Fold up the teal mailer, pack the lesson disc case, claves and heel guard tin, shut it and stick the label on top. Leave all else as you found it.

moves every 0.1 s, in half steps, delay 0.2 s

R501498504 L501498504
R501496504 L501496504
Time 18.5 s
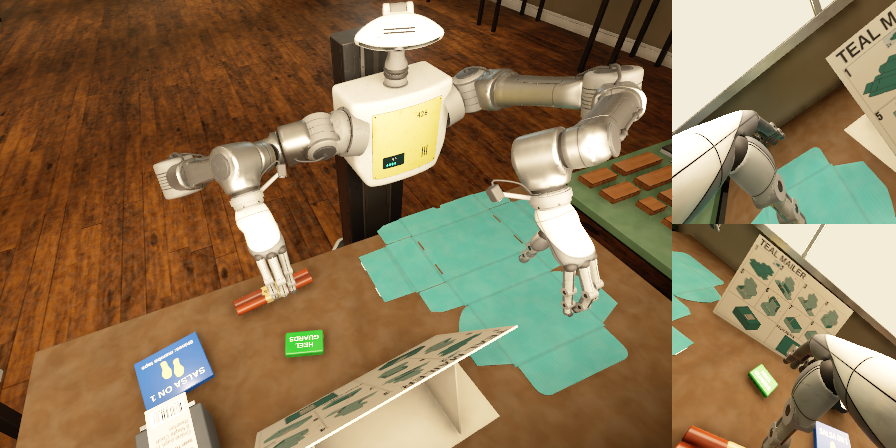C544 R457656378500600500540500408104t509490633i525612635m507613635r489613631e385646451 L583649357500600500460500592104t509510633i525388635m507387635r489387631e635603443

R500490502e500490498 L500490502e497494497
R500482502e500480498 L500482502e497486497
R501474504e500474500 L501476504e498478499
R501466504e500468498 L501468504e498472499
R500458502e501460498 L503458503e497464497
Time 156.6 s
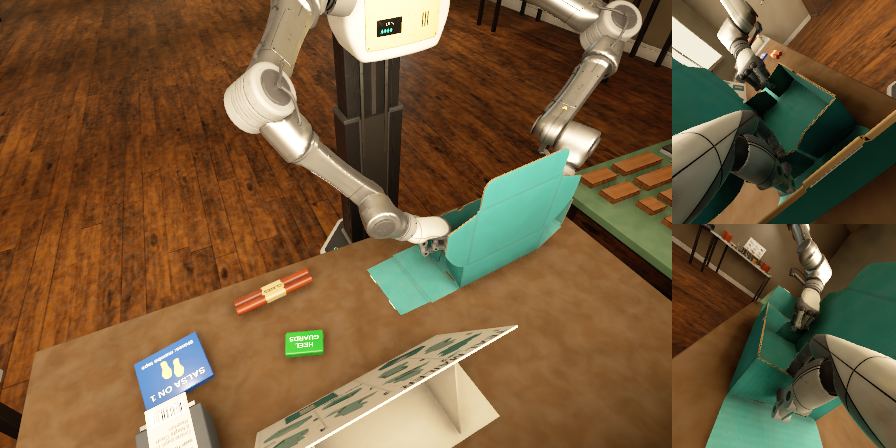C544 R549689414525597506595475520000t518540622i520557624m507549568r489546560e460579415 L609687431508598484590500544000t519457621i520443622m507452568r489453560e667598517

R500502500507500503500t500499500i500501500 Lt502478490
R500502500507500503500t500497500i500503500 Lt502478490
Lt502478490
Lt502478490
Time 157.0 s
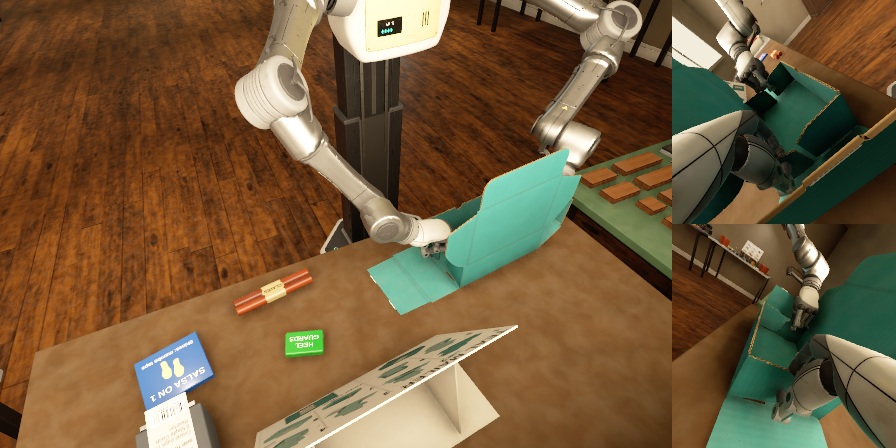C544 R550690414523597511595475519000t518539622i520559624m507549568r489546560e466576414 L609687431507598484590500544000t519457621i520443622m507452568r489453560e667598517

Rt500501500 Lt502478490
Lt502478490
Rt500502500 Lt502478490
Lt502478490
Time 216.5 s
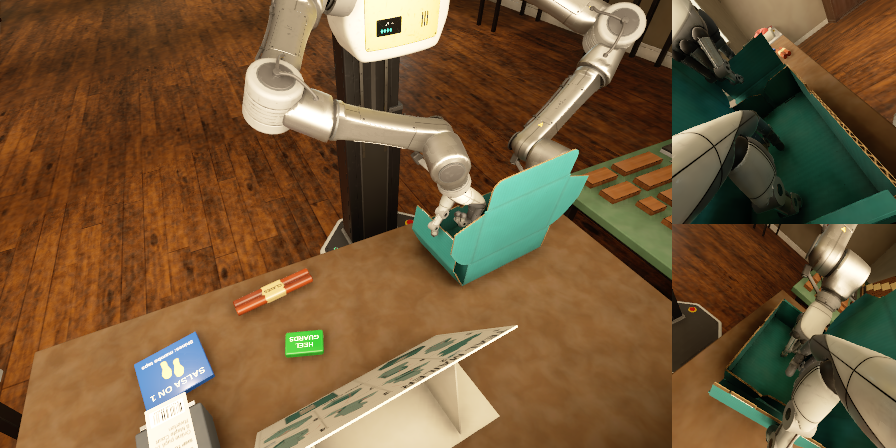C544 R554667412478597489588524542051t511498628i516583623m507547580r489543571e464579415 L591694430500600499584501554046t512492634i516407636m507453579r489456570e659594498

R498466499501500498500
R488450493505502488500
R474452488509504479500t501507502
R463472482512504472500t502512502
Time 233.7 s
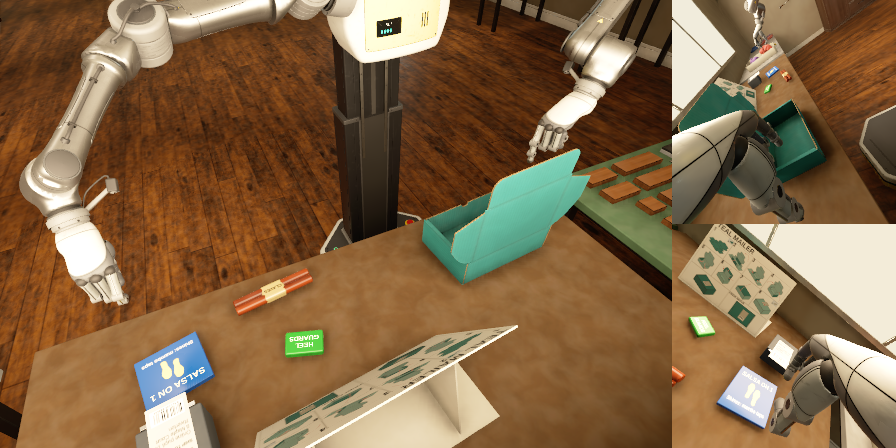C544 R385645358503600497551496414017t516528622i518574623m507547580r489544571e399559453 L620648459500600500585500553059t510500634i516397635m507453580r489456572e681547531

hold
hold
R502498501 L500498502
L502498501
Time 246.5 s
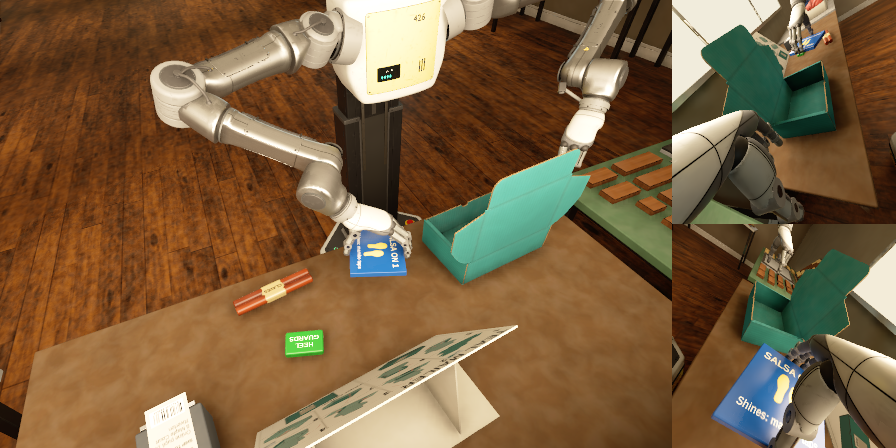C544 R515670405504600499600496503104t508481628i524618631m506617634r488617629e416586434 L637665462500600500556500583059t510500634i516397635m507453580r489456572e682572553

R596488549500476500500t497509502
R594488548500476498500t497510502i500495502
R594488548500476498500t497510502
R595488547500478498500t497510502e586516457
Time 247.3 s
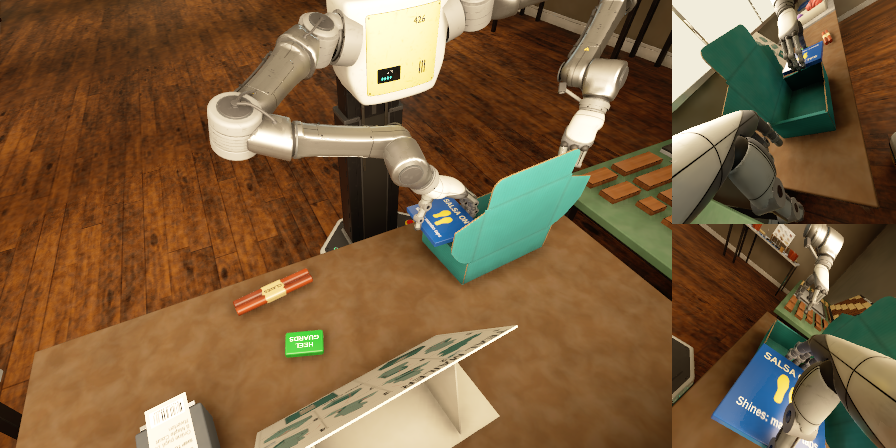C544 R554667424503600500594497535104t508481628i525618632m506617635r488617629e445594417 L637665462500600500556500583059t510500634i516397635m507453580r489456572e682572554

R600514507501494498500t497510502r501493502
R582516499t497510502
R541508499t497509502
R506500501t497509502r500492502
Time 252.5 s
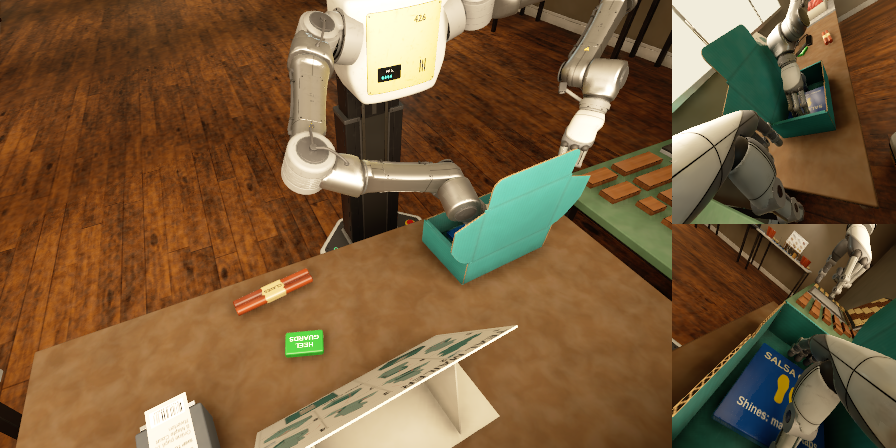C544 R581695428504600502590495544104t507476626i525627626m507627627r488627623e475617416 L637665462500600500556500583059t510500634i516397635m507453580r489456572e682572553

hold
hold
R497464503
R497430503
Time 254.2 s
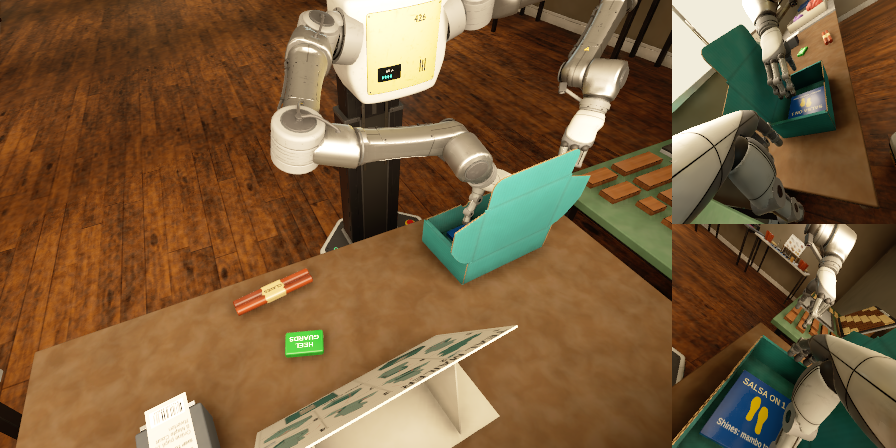C544 R581668429503600501590497544104t507476626i525626627m507626627r488627623e472600412 L637665462500600500556500583059t510500634i516397635m507453580r489456572e682572553

Ri500490505m500490506r500488507
Ri500496502
hold
hold
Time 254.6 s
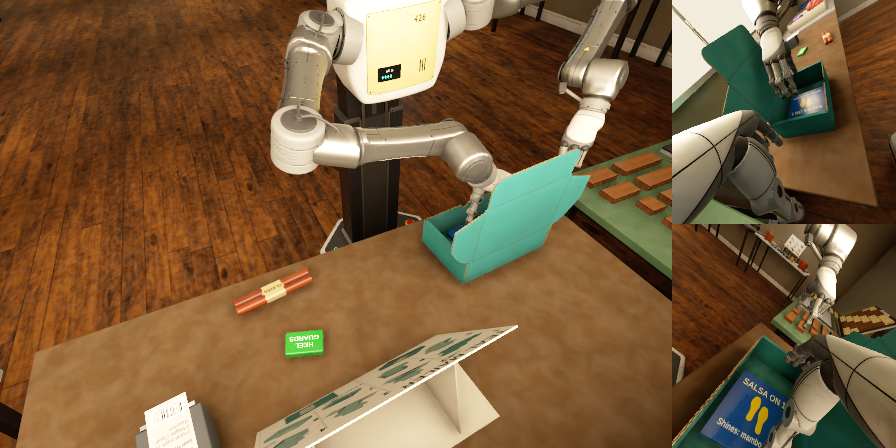C544 R581668429503600501590497544104t509489633i525613635m507615634r488616630e472600412 L637665462500600500556500583059t510500634i516397635m507453580r489456572e682572553

R455492490500514500500t500502501i500498501m500497501r500498500
R411484480500528500500t501506501i500494501m500494501r500495500
R387480475502534500500t501509500i500491500m500491500r500492500
R387480475502534500500t502510501i500490500m500490500r500490500
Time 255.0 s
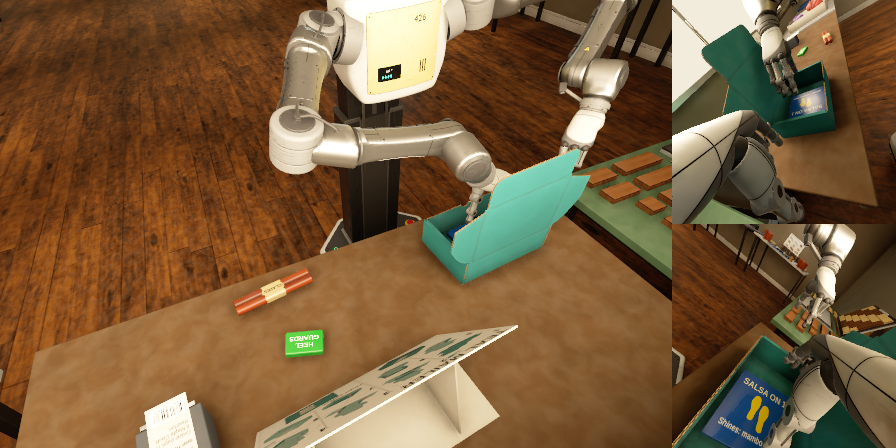C544 R576667427503600501593497537104t509490633i525611635m507612635r488612632e462599413 L638665462499600500556500583059t510500634i516397635m507453580r489456572e682572553

R391482474500534502500t501507500i500490499m500489499r500489500
R396484475500534502500i500490500m500489500r500489500
R396484475500534502500t500502498i500495500m500495500r500496500
R393484474500532502500t501505499i500496500m500495500r500496500e409464550
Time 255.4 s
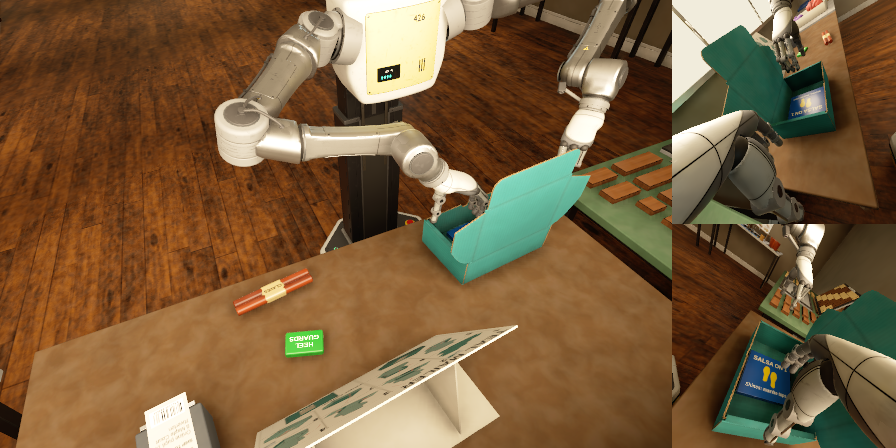C544 R552663421503600501599496513080t511502635i525598635m507599635r489600632e437596421 L637665462500600500555500583059t510500634i516397635m507453580r489456572e682572553

R393482474500532502500r500497500
R393484474500534502500t501505500
R394490476500534502500t500504500i500497500
R392500476500534502500t500502500i500499500
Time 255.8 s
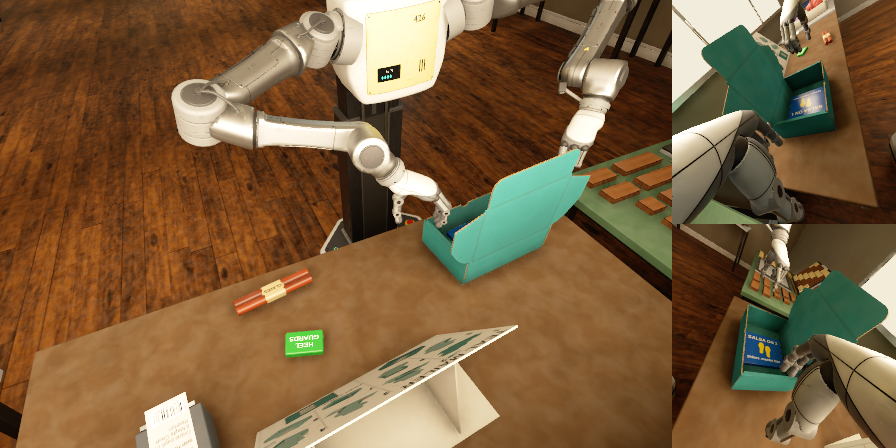C544 R533660416503600500600497491071t511506634i525593635m507593635r489595632e421590430 L637665462500600500556500583059t510500634i516397635m507453580r489456572e682572553

R394508476500534502500i500501500
R395514474502534501500i500501500
R397522473500534502500
R397528475500534502500
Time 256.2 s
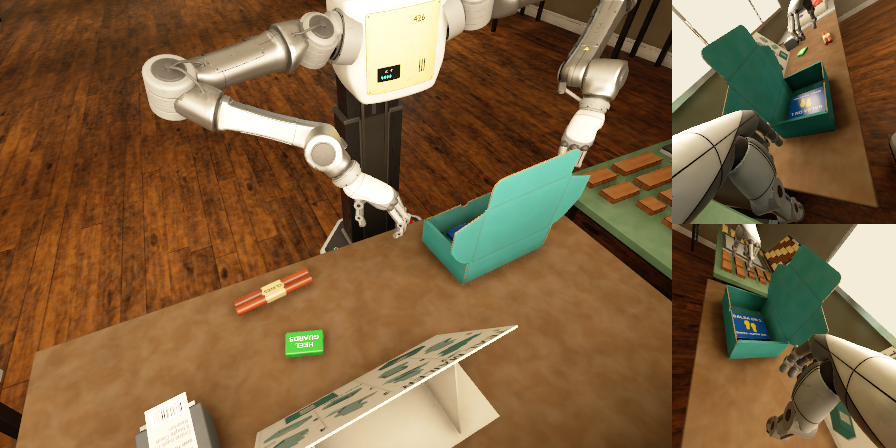C544 R507660409502600500593498463067t512509634i525592635m507592635r489593632e402581448 L637665462500600500556500583059t510500634i516397635m507453580r489456572e682572553

R398532477500534502500
R398530477500534502500
R398530477500534502500
R398532477500534502500
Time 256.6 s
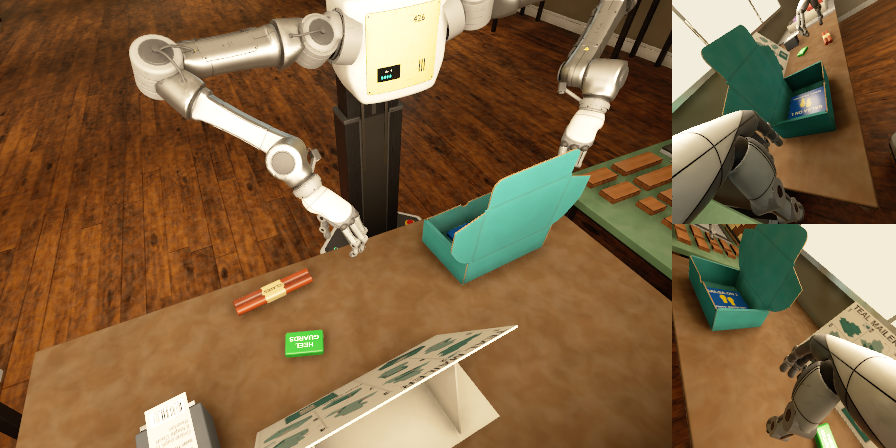C544 R485666403502600500581499441067t512509634i525592635m507592635r489593632e395576460 L637665462500600500556500583059t510500634i516397635m507453580r489456572e682572553

R398532477499534502500
R398530477499534502500
R398530477500534502500
R406528477500532502500
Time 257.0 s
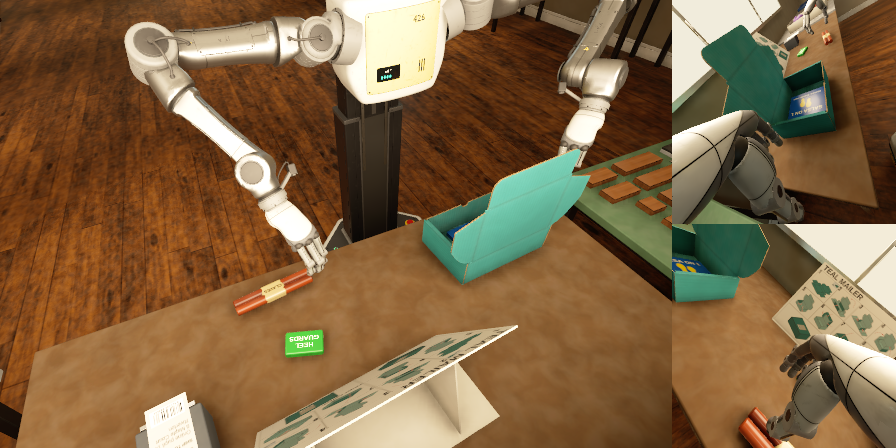C544 R464673398501600500563500423067t512509634i525592635m507592635r489593632e392573466 L637665462500600500556500583059t510500634i516397635m507453580r489456572e682572553

R441518487498520500500
R479506497498508500500
hold
hold
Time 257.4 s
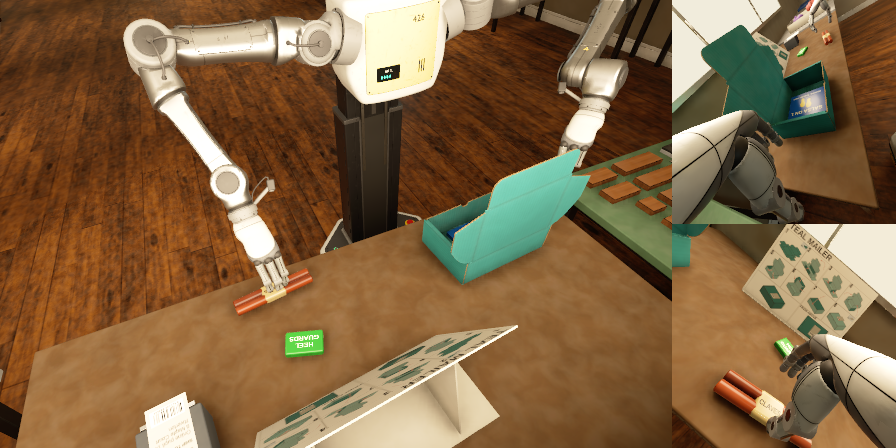C544 R448678393501600500548500412067t512509634i525592635m507592635r489593632e391573469 L637665462500600500556500583059t510500634i516397635m507453580r489456572e682572553

R501498504
hold
R497512505500494500500
R495536505500484500500
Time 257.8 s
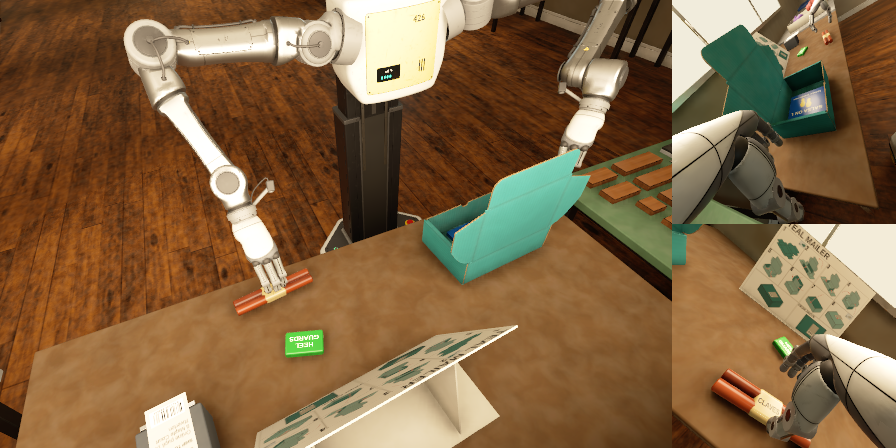C544 R448678393500600500548500412067t512509634i525592635m507592635r489593632e391573469 L637665462500600500556500583059t510500634i516397635m507453580r489456572e682572553

R495552505500482500500
R495552505500488500500
R497544505
R501536504
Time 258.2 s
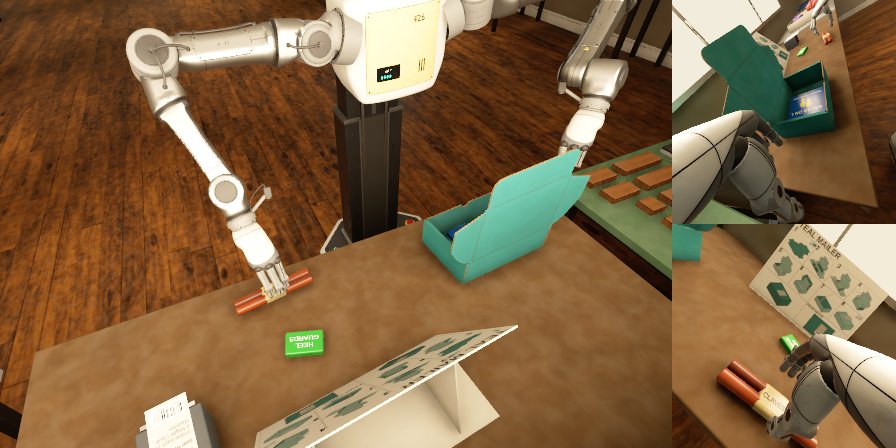C544 R447686394500600500556500417067t512509634i525592635m507592635r489593632e390581467 L637665462500600500556500583059t510500634i516397635m507453580r489456572e682572553

R500530502
R500522502
R500514502
hold
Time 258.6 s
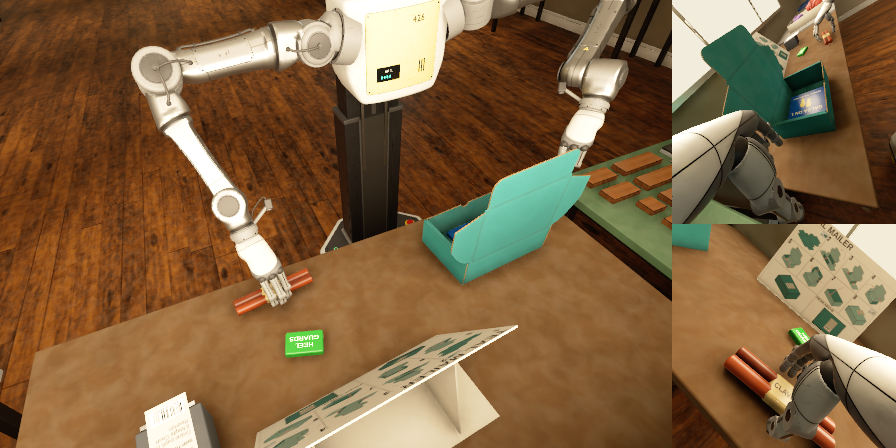C544 R447694394500600500557500418067t512509634i525592635m507592635r489593632e390588467 L637665462500600500556500583059t510500634i516397635m507453580r489456572e682572553

hold
hold
Rm500501500
hold
R501500504
Rm499501501
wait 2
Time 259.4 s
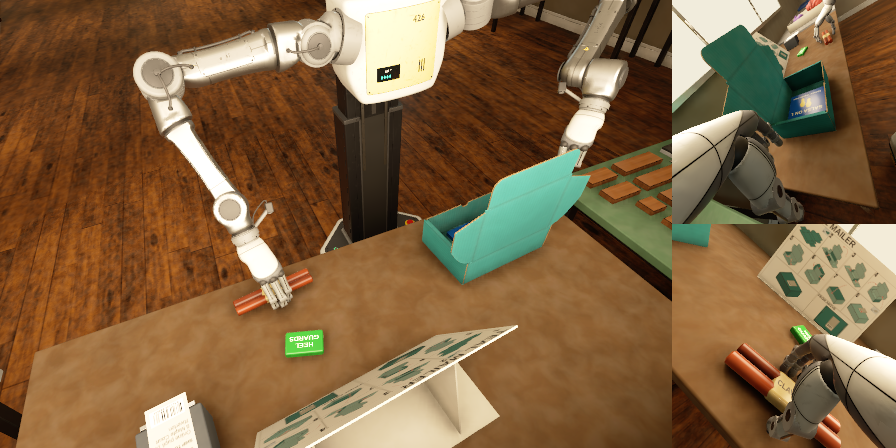C544 R447695394500600500557500418067t512509634i525592635m506592635r489593632e390589467 L637665462500600500556500583059t510500634i516397635m507453580r489456572e682572553

Rt501504500i500496500m500497500r500497500
Rt501506500i500495500m500495500r500495500
Ri500495500
Rt501505500i500495500m500495500r500495500
Rt501504500i500495500m500495500r500495500
Rt501504500i500495500m500495500r500495500
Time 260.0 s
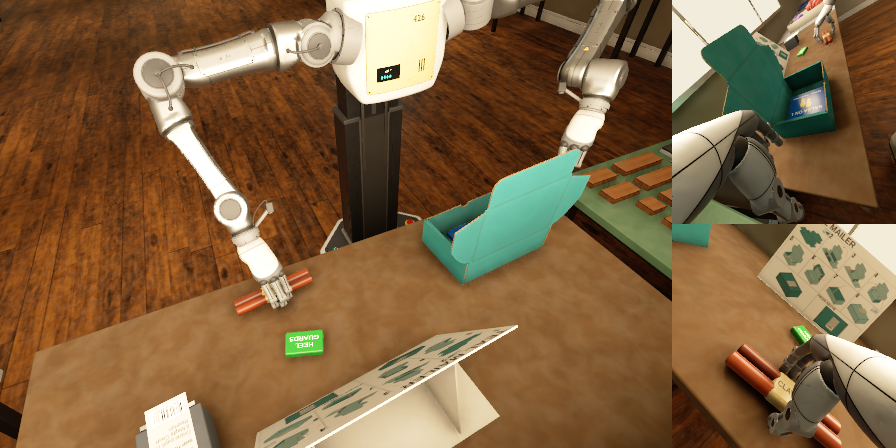C544 R447695394500600500557500418058t513514634i525587635m506589635r489588632e390589467 L637665462500600500556500583059t510500634i516397635m507453580r489456572e682572553

Rt501504500i500495500m500495500r500495500
Ri500495500m500495500r500495500
Rt500503500i500495500m500495500r500494500
Rt500503501i500495500m500495500r500494500
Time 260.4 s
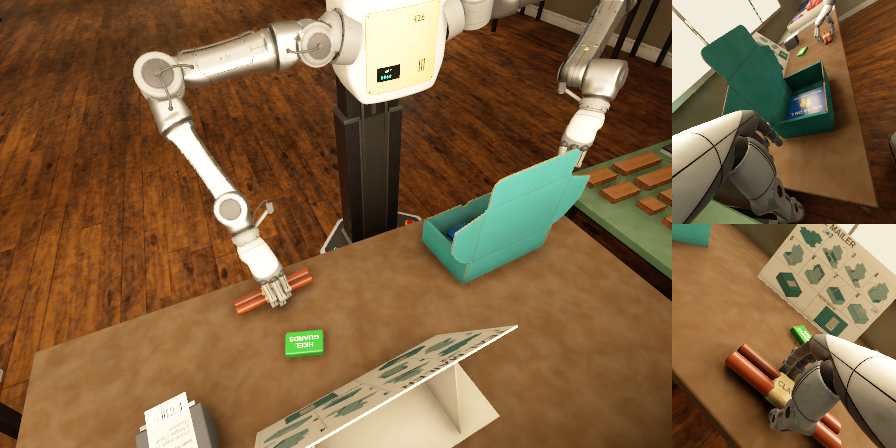C544 R447695394500600500557500418049t513518634i525582635m506584635r489583632e390589467 L637665462500600500556500583059t510500634i516397635m507453580r489456572e682572553

Rt500503501i500495500m501495500r500494500
Rt500499500i499500500m501495500r500494500
Ri500501500m500495500r500499500
Rt501507499i500496499m500499500r500498499
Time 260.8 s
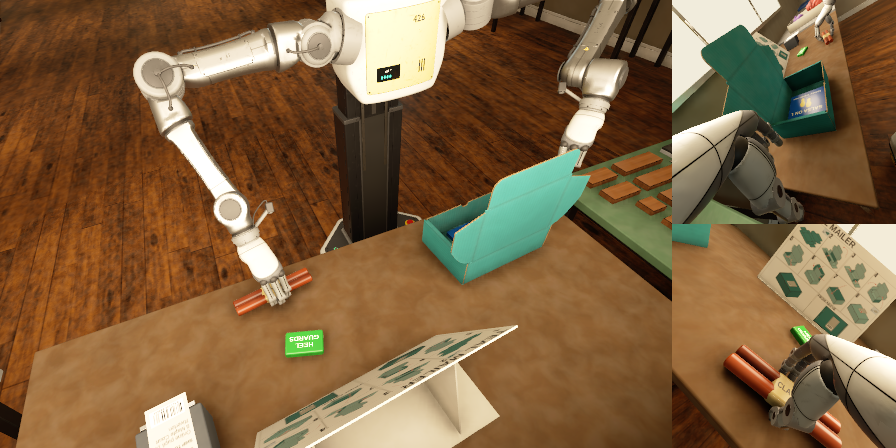C544 R447695394500600500557500418042t514521634i525579636m506578635r489576632e390589467 L637665462500600500556500583059t510500634i516397635m507453580r489456572e682572553

Rt502520497i500491498m500499499r500498499
Rt503528494i499486497m500497498r500496499
Rt503529493i499486497m500495498
Rt503527493m499493498r500495499
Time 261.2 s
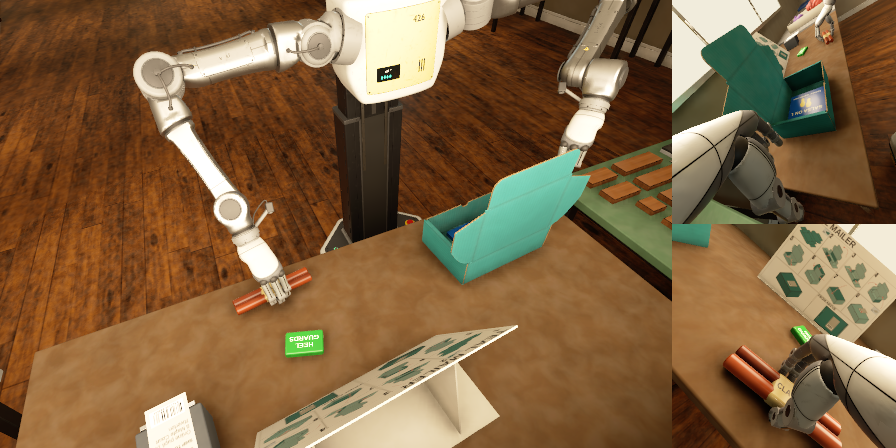C544 R447695394500600500557500418040t514521634i525577635m507577635r489575631e390589467 L637665462500600500556500583059t510500634i516397635m507453580r489456572e682572553

Rt502527493
Rt502527493
Rt502527493
R500492502t502527493
R500478502t502527493
R502458501t502527493i498485497m500494498
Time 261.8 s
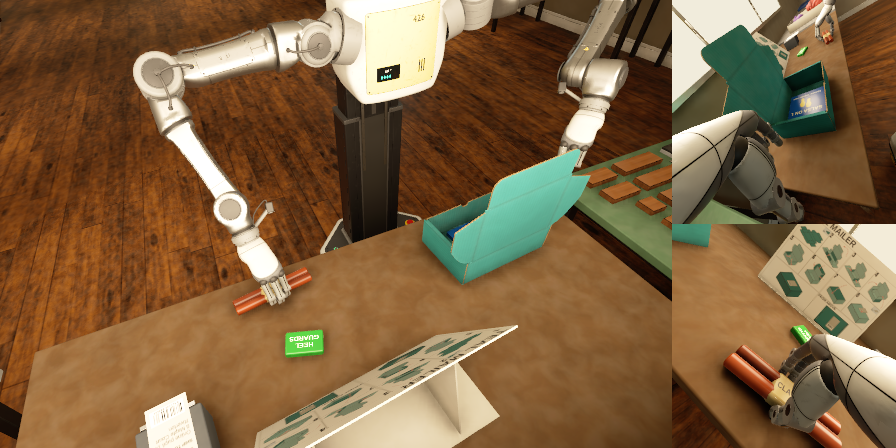C544 R447695394500600500557500418039t514522634i525577635m506576635r489575632e390589467 L637665462500600500556500583059t510500634i516397635m507453580r489456572e682572553

R507444504t502527493
R527438508t502527493
R553442514500502500500t502527493e510460489
R576450519t502527493e509478486
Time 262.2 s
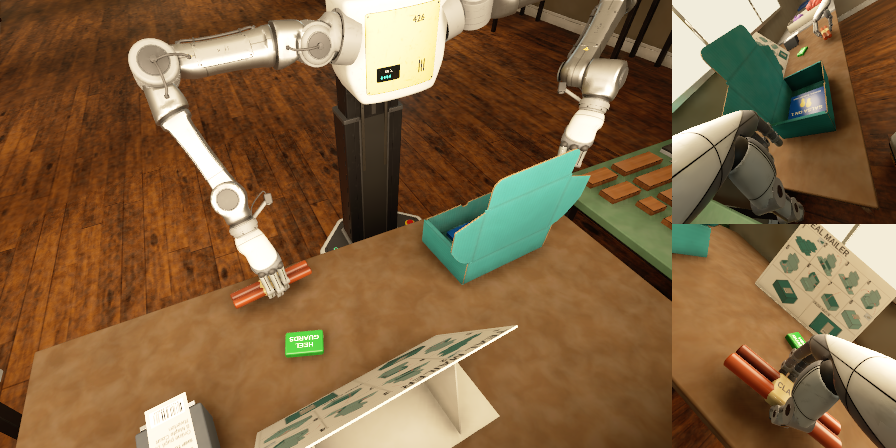C544 R449685394500600500557500418039t514522634i525577635m506576635r489575632e391580467 L637665462500600500556500583059t510500634i516397635m507453580r489456572e682572553

R589456520500502500500t502527493e511498479
R596460522500502500500t502527493
R598460524500502500500t502527493
R598460524500502500500t502527493
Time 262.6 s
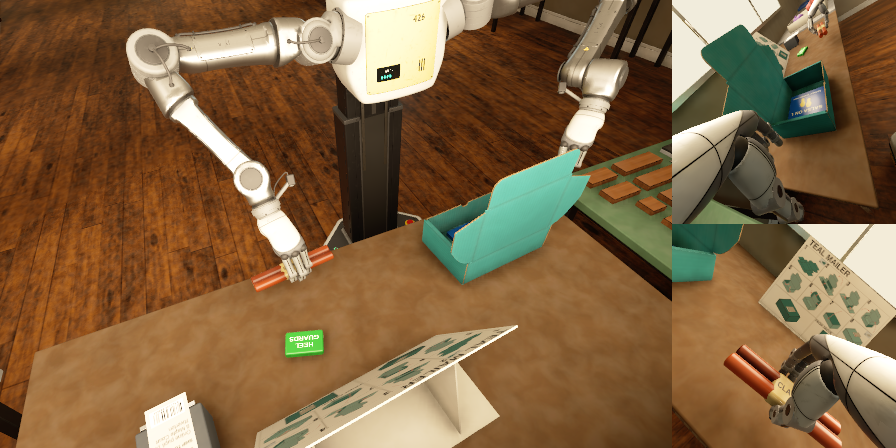C544 R467675398500600500555500417039t514522634i525577635m506576635r488575632e393578464 L637665462500600500556500583059t510500634i516397635m507453580r489456572e682572553

R600460522500504500500t502527493
R600460522t502527493
R598460522500502500500t502527493
R598462522500502500500t502527493e546546436
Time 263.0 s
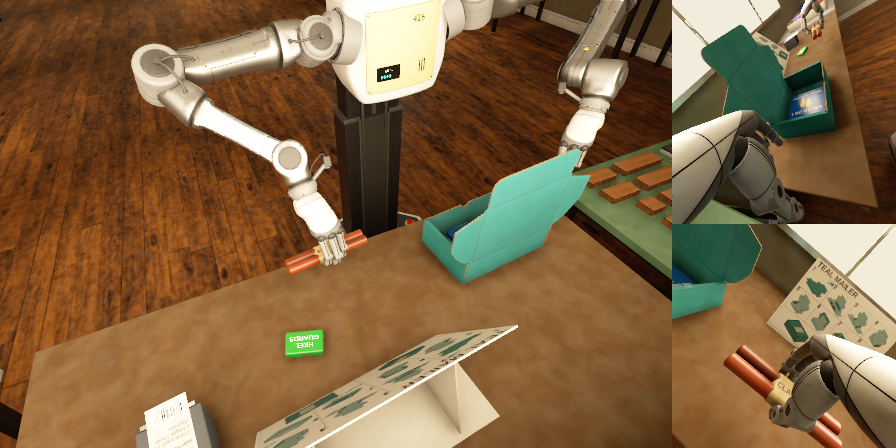C544 R488667403500600500553500415039t514522634i525577635m506576635r488575632e397585455 L637665462500600500556500583059t510500634i516397635m507453580r489456572e682572553

R598464522500502500500t501527493e556548431
R600470524500502500500t501527493e569552426
R602476523500504500500t501527493
R602484523t501527493
